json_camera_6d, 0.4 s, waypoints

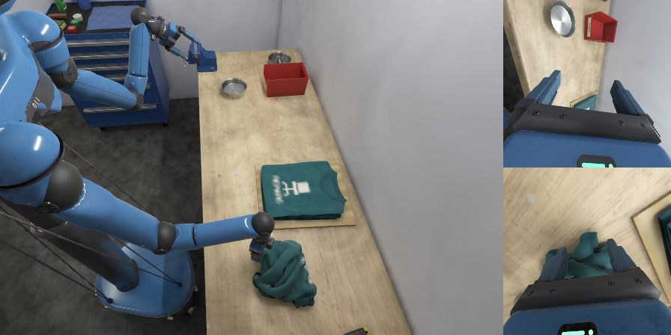R 29 308 1066, -3 58 81, 38 -75 55, 73. L -277 -531 1251, 69 23 69, 71 -38 -59, 94. Base. Camera 1991, 3 -58 -81
{"right": {"position": [0.029, 0.308, 1.066], "rotation": [-0.925, -0.323, 0.200, 0.379, -0.747, 0.546], "gripper": 0.073}, "left": {"position": [-0.277, -0.531, 1.251], "rotation": [-0.127, -0.895, 0.427, 0.712, -0.381, -0.589], "gripper": 0.094}, "base": [0.000, 0.000, 0.000]}

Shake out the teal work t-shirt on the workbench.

{"right": {"position": [0.029, 0.311, 1.072], "rotation": [-0.925, -0.323, 0.200, 0.379, -0.747, 0.546], "gripper": 0.073}, "left": {"position": [-0.277, -0.531, 1.251], "rotation": [-0.127, -0.895, 0.427, 0.712, -0.381, -0.589], "gripper": 0.094}, "base": [0.000, 0.000, 0.000]}
